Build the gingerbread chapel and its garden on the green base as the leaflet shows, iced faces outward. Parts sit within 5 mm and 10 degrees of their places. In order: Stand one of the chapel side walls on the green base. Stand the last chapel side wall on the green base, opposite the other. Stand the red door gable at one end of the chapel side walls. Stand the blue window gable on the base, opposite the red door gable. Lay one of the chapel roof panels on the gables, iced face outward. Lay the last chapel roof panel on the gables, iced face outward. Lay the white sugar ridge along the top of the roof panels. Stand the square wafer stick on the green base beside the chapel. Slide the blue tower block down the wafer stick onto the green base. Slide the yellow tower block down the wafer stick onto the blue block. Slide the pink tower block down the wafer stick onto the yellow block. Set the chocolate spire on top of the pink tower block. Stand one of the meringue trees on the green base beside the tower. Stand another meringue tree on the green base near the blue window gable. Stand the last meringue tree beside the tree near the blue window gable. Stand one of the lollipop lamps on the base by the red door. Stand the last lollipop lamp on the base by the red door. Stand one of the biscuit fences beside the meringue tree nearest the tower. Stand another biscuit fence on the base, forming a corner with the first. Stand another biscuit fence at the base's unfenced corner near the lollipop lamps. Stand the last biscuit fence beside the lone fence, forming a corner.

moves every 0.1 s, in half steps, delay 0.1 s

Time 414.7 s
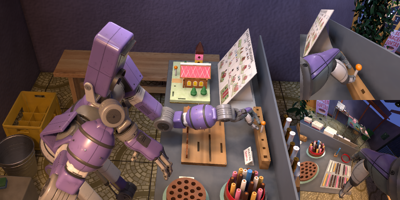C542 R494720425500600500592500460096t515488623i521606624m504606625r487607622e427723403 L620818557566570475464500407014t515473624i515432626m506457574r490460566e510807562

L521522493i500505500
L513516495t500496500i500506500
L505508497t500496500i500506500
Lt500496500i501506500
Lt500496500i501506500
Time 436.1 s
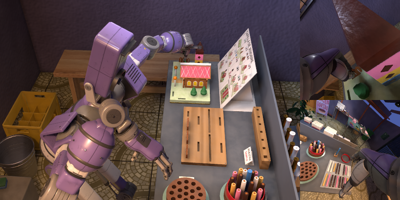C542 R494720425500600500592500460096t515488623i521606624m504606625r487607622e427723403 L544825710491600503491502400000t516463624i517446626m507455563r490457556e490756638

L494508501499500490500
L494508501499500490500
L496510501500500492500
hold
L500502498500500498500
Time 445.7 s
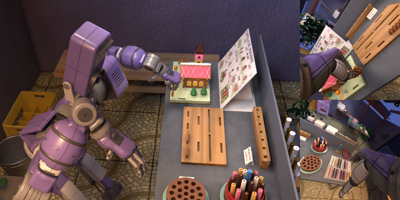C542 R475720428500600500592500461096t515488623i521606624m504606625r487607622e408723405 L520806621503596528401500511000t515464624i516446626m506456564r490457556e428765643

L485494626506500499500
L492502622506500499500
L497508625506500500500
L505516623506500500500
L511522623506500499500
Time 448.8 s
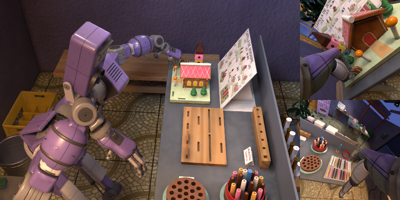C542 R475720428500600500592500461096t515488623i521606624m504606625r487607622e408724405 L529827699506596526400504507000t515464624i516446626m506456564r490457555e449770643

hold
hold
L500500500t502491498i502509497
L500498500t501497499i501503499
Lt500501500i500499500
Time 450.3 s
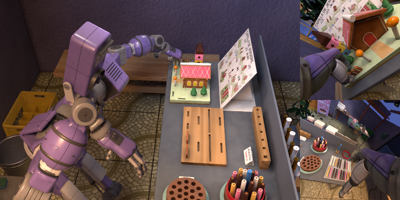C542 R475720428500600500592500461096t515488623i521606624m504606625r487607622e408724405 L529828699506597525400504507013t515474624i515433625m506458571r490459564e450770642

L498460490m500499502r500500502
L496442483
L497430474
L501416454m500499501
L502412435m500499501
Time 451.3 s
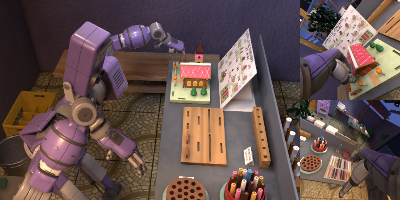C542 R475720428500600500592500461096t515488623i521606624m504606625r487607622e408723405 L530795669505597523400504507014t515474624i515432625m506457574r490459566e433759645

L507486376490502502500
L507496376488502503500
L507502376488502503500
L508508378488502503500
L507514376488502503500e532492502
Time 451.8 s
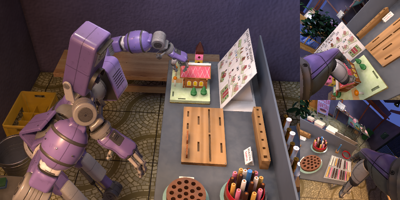C542 R475720428500600500592500461096t515488623i521606624m504606625r487607622e408723405 L532792635503599515400502508014t515474624i515432625m506457574r490459566e434758645

L506520381490502502500e540488502
L506524381490502502500e544486503
L506528381490502502500
L507530384490502502500
L506536381490502502500
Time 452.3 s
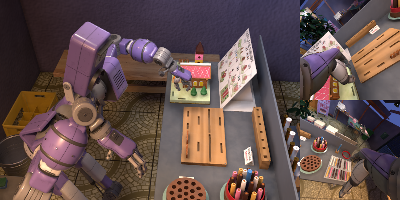C542 R475720428500600500592500461096t515488623i521606624m504606625r487607622e408724405 L534798602501600506400501510014t515474624i515432625m506457574r490459566e445756646

L505540383490502502500
L505544385
L506548387496500501500
L505556389
L504560396
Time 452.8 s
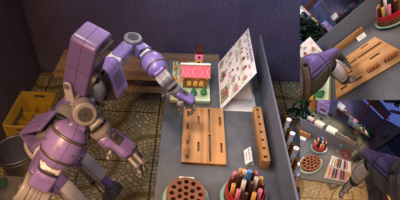C542 R475720428500600500592500461096t515488623i521606624m504606625r487607622e408724405 L535811571500600501401500511014t515474624i515432625m506457574r490459566e470751640

L503556425e592476439
L503548454e560482453
L501528479498500499500e529492476
L499512494
hold
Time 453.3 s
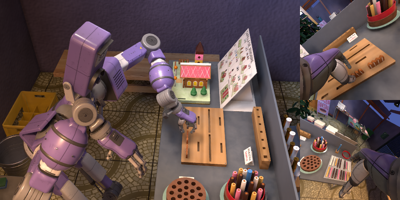C542 R475720428500600500592500461096t515488623i521606624m504606625r487607622e408724405 L536823556500600500401500511014t515474624i515432625m506457574r490459566e492746626

hold
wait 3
L502498500
hold
hold
hold
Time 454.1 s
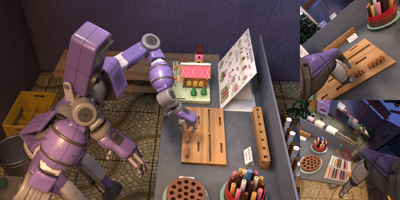C542 R475720428500600500592500461096t515488623i521606624m504606625r487607622e408724405 L536822556500600500401500511014t515474624i515432625m506457574r490459566e492746626

L500512502
L500524502t500497500i500501500
L500528500t500495500i500503500
L500526498t500495500
L500518500t500495500i500504500e510498489
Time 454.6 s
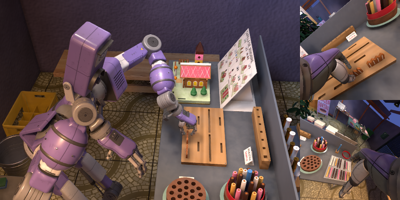C542 R475720428500600500592500461096t515488623i521606624m504606625r487607622e408724405 L536827556500600500401500511010t515470624i515433625m506457574r490459566e493746625

L500510502t500496500i500504500e507490494
Lt500496500i500504500
Lt500496500i500504500
Lt500496500i500504500
Lt500496500i500504500
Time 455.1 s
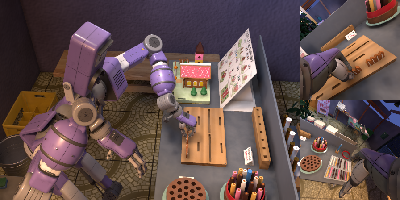C542 R475720428500600500592500461096t515488623i521606624m504606625r487607622e408724405 L536829556500600500401500511001t515464624i516439625m506456574r490459566e494746624

Lt500495500i501504500
Lt500495500i501505500
Lt500497499i500503499
Lt501493497i501507497m500500498r500500498
Lt501489495i502511495m500500497r500500497
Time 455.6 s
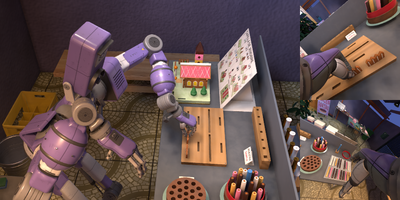C542 R475720428500600500592500461096t515488623i521606624m504606625r487607622e408724405 L536829556500600500401500511000t515462625i516442626m506456574r490459566e494745624

Li502510496m500500497
Lt501489496m500500497r500500497
L500498498i501510497m500500497r500500497
L500486498m500500497
L499472502m500500497r500500497
L498464515
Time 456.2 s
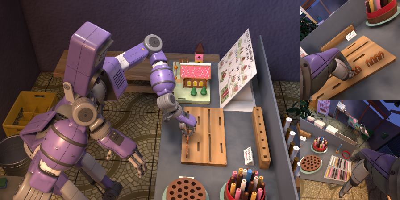C542 R475720428500600500592500461096t515488623i521606624m504606625r487607622e408724405 L536827556500600500401500511000t515461624i516443625m506456568r490459561e493745625

L494464533m500500497r500499497
L489472563
L483480593
L478488609m500500497r500499498e361562569
L479492613e360558549
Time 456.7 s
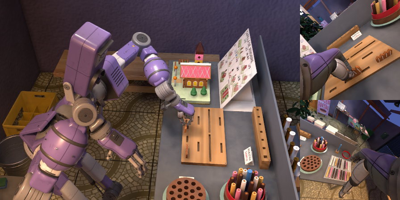C542 R475720427500600500592500461096t515488623i521606624m504606625r487607622e408724405 L534819569500600500401500510000t515461624i516443625m507456565r490458557e476751637

L479494617504500499500e367546530
L479496617506500500500
L479500617508500500500
L480500615508500498500
L479502619508500500500
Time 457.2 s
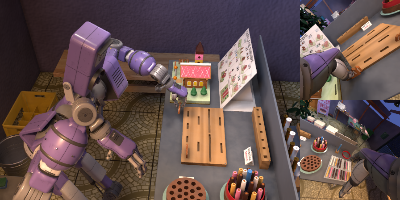C542 R475720428500600500592500461096t515488623i521606624m504606625r487607622e408724405 L528818600500600503401500511000t515461624i516443625m507456563r490458556e442762645

L479502619508500500500
L481506612508500500500e447504493
L482510606506500500500e459508492
L484518583504500499500
L488524559504500499500
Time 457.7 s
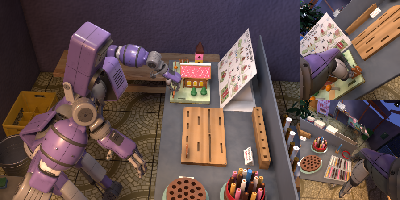C542 R475720428500600500592500461096t515488623i521606624m504606625r487607622e408724405 L522819632501600509401500511000t515461624i516443625m507456563r490458556e425763643

L495516528
L499506511
hold
hold
hold
L502502500499498496500
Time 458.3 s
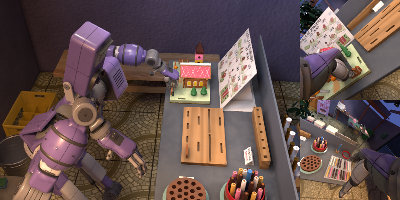C542 R475720428500600500592500461096t515488623i521606624m504606625r487607622e408724405 L521822640501599511401500511000t515461624i516443625m507456563r490458556e423764643

L504504499499498490500
L504506499499498488500
L504506499498498490500
L502506500499500494500
L501508498
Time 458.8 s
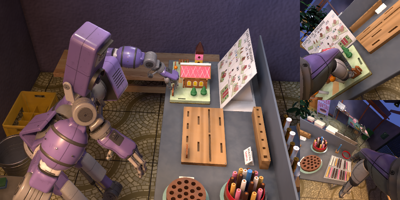C542 R475720428500600500592500461096t515488623i521606624m504606625r487607622e408724405 L522824640509599509401508509000t515461624i516443625m507456563r490458556e421766642

L500510500496500501500
L500508502492500500500
L501508506490500501500
L501508506490500501500
L501508506492500500500
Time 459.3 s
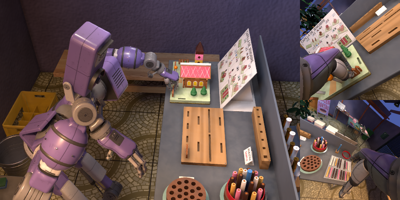C542 R475720428500600500592500461096t515488623i521606624m504606625r487607622e408724405 L522826640508600504401508509000t515461624i516443625m507456563r490458556e421767642

L501508504492500500500
L500506502
hold
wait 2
Lt503489496m500499500r500499500
L498502500
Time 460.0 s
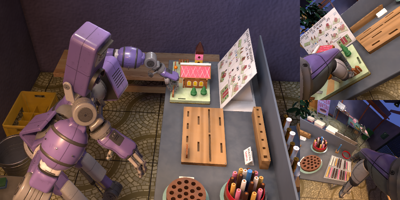C542 R475720428500600500592500461096t515488623i521606624m504606625r487607622e408724405 L522827640508600499401509508000t515461624i516443625m507456563r490458556e422767642

L498502499
hold
hold
hold
hold
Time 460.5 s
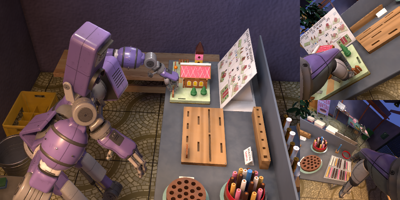C542 R475720428500600500592500461096t515488623i521606624m504606625r487607622e408724405 L522828640509600499401509508000t516461624i516443625m507455563r490457556e422768642

hold
L500498500t501494498i501506498
Lt500499500i500501500
L500498500t500501500i500499500
Lt500501500i500498500
Lt500502500i500498500
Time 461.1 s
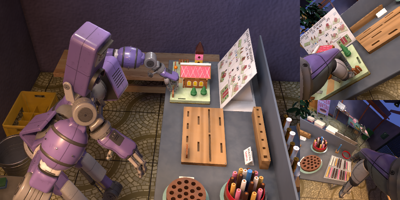C542 R475720428500600500592500461096t515488623i521606624m504606625r487607622e408724405 L522827640508600499401508508000t516462624i516442626m507455563r490457556e421767642

Lt500502500i499497500
Lt500509500i499492500m500500502r500501503
Lt500510500i499493500m500502506r500503506
Lm500501504r500503507
Lm500501507r500502506
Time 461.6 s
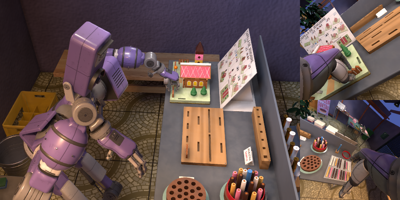C542 R475720428500600500592500461096t515488623i521606624m504606625r487607622e408724405 L522827640508600499401508508011t515471624i515433625m507456567r490459560e421767642

L500496500r500500504
L498480500m499500505r500500503
L499462496
L513452478499500502500m500500502
L530452455
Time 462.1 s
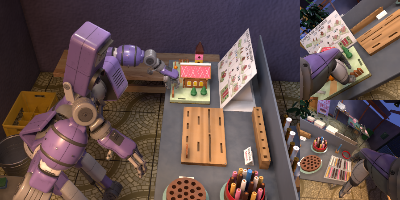C542 R475720428500600500592500461096t515488623i521606624m504606625r487607622e408724405 L522822640508600499401508508014t515474624i515432626m506457573r490460566e421766642

L547464426495502503500
L557472401488502503500e569488513
L556482390487502505500e579488511
L552488381485502506500e586484507
L544496381485502506500
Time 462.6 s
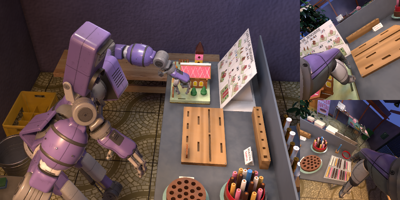C542 R475720428500600500592500461096t515488623i521606624m504606625r487607622e408723405 L535814615504599491401505509014t515474624i515432626m507457574r490460566e436763645

L538500377485502506500
L530502375485502506500
L521504375485502506500
L511508373486500503500
L502512373490500502500
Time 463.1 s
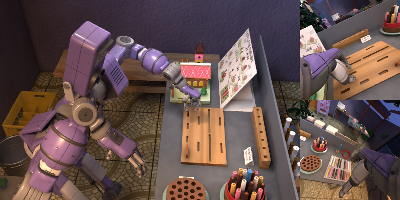C542 R475720428500600500592500461096t515488623i521606624m504606625r487607622e408723405 L543814581498597478401500511014t515474624i515432626m507457574r490460566e460757643

L490514372
L482516374e605448442
L470520377e600460433
Re504504499 L462522386e594476424
L463524406
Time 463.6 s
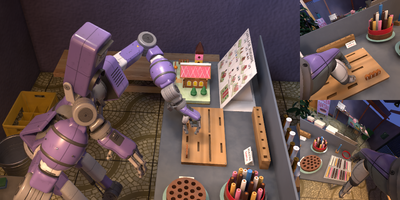C542 R475720428500600500592500461096t515488623i521606624m504606625r487607622e408724405 L539819547497597475401500511014t515474624i515432626m507457574r490460566e487745630

L470524433
L483518467
L496504491498500500500
hold
L500500502
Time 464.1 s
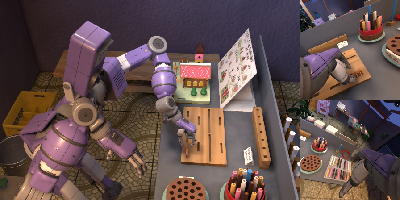C542 R475720428500600500592500461096t515488623i521606624m504606625r487607622e409724405 L533823535497597474401500511014t515474624i515432626m507457574r490460566e500744618

hold
hold
L500500502
hold
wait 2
L501510498
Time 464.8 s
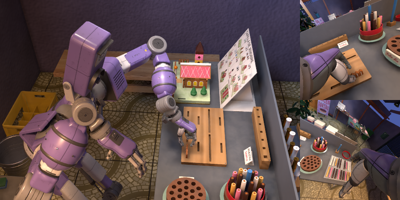C542 R475720428500600500592500461096t515488623i521606624m504606625r487607622e409724405 L534823536497597474401500511014t515474624i515432626m507457574r490460566e500744618

L502522493t499497500i500504500
L500528492t500495500i501506500e517498479
L498524492e515498480
L499514496t500496500i501506500e511494485
L500508498t500496500i500506500
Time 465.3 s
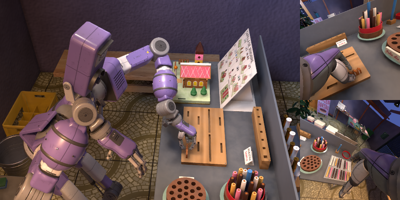C542 R475720428500600500592500461096t515488623i521606624m504606625r487607622e409724405 L534828534497597474401500511008t515470624i516437626m507457574r490460566e502744615

Lt500496500i500506500
L500502500t500496500i501506500
Lt500496500i501506500
Lt500495500i501504500
Lt500497499i501505498
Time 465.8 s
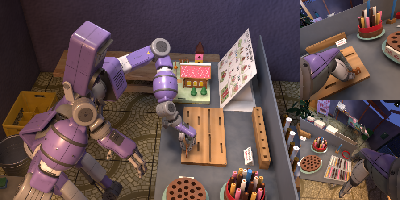C542 R475720428500600500592500461096t515488623i521606624m504606625r487607622e409724405 L534829534497597474401500511000t515465625i516444626m507457574r490460566e503744613

Lt500493497i501509496m500500498r500499498
L500498500t501489495i502513494m500500497r500500497
L500484500t501488496i502511495m500500497
L503468503i502511496m500500497r500500497
L515464517500498500500m500500497r500500497
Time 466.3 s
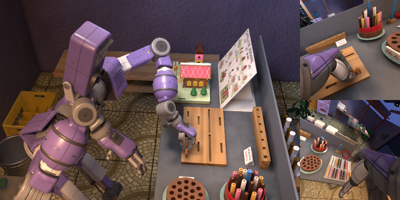C542 R475720428500600500592500461096t515488623i521606624m504606625r487607622e409724405 L534828534497597474401500511000t515464624i517446625m507457571r490460563e503743614

L528466538500492500500m500500497
L540474566502478500500i502512496m500500497r500500497
L548482589502464500500
L543488596504456501500m500500497r500499497
L535492594504450501500
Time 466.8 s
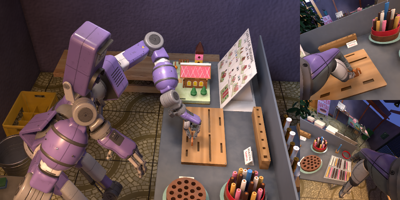C542 R475720428500600500592500461096t515488623i521606624m504606625r487607622e409724405 L542820547501597475400500495000t515463624i517446626m507457567r490460559e495741623

L525496591504446501500
L520498592504446501500t502489497m500499498r500499499
L513496592504448501500
L506498594504446501500
L500498595505446503500m500499499r499499499
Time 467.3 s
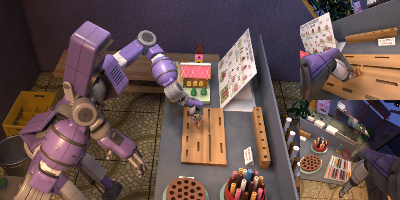C542 R475720428500600500592500461096t515488623i521606624m504606625r487607622e409724405 L549818573511598481414499449000t515463624i517446626m507456564r490458557e486744631

L494500597505446503500
L488500596505446503500
L481502596503444503500
L476502593503444503500
L472504590503448503500
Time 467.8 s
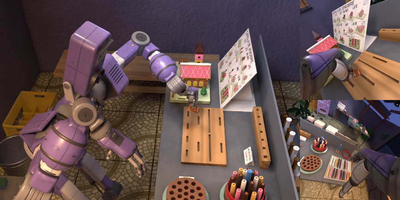C542 R475720428500600500592500461096t515488623i521606624m504606625r487607622e409724405 L547818600516598490450499413000t515463624i517446626m507455563r489457556e478748636

L462506594503452503500t503489496
L454510594503458503500
L456516579502472501500
L468520554502488500500e456520513
L482516527e479506505
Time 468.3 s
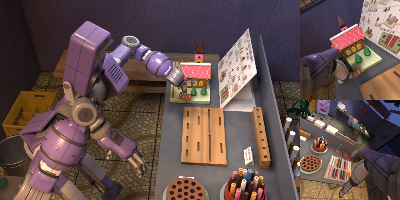C542 R475720428500600500592500461096t515488623i521606624m504606625r487607622e409724405 L537821624516599498488499401000t516463624i517445626m507455563r489457556e465757641

hold
L500500500500500500500
hold
L500500500500498500500
L501500504502494501500
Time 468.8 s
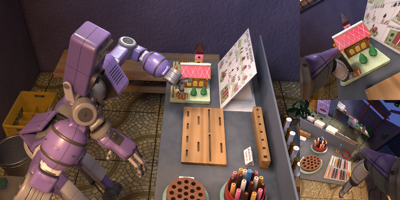C542 R475720428500600500592500461096t515488623i521606624m504606625r487607622e409724405 L534823628516599498490500401000t516463624i517445626m507455563r489457556e462758642

L501502506503490503500
L502504508505488503500
L500506508504488501500
L500508506502492501500
L500508502
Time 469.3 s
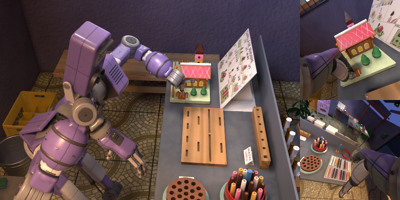C542 R475720428500600500592500461096t515488623i521606624m504606625r487607622e409724405 L534824629514599503499503400000t516463624i517445626m507455563r489457556e466756641

L500510500499500496500
L498510500498500492500
L496510501499500490500
L496510499499500490500t503490497
L496510499498500490500
